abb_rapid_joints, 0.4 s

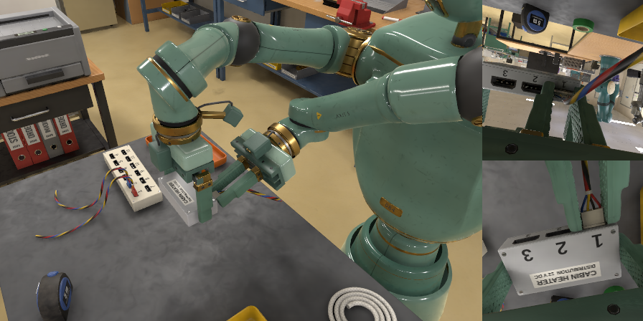R joints 116 15 -91 58 143 -123 86, 622 -122 1037, 0 0 -100, 0 100 0, 104. L joints 134 -12 -120 98 -158 94 -84, 579 -88 1040, 94 1 -35, -1 100 1, 20. Torso joints 243. Camera 812 291 1455, -47 -64 -61, -81 59 0
T_ROB_R: MoveAbsJ [116.1,15.3,-91.4,57.8,143.0,-122.8,86.0], vmax, fine, tool0;
T_ROB_R: g_MoveTo 104.2;
T_ROB_L: MoveAbsJ [134.5,-12.1,-120.4,97.6,-157.5,93.5,-84.0], vmax, fine, tool0;
T_ROB_L: g_MoveTo 19.8;
Set_torso [242.9];

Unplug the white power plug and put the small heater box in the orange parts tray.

T_ROB_R: MoveAbsJ [116.2,15.2,-91.4,57.9,143.5,-122.9,86.2], vmax, fine, tool0;
T_ROB_R: g_MoveTo 94.3;
T_ROB_L: MoveAbsJ [134.7,-12.2,-120.3,97.9,-157.5,93.9,-83.8], vmax, fine, tool0;
T_ROB_L: g_MoveTo 0.0;
